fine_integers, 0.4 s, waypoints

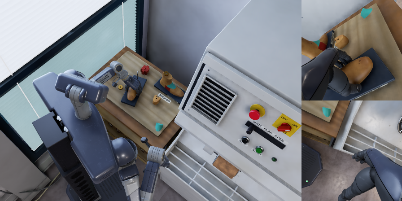R 222 -270 238, -42 0 -91, 91 0 -42, 96, tips 15 -12 123, 21 106 124, 4 106 125, -13 107 122, -28 104 102. L 450 252 51, 0 1 -100, -56 83 1, 54, tips 15 -11 125, 21 -81 126, 4 -79 125, -12 -77 122, -28 -76 109. Base. Camera -112 -570 1666, 33 38 -86, 81 -59 6
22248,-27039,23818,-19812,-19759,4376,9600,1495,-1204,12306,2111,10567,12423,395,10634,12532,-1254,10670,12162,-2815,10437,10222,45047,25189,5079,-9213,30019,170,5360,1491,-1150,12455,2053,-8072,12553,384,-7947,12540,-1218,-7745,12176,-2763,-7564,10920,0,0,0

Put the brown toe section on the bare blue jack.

22253,-27042,23814,-19813,-19759,4382,9600,1492,-1200,12307,2113,10562,12425,393,10631,12533,-1256,10666,12164,-2816,10434,10224,45090,25165,4970,-9233,29994,165,6103,1497,-751,12480,2092,-8532,12567,384,-8384,12559,-1233,-8186,12176,-2764,-7977,10920,-2,-1,-2
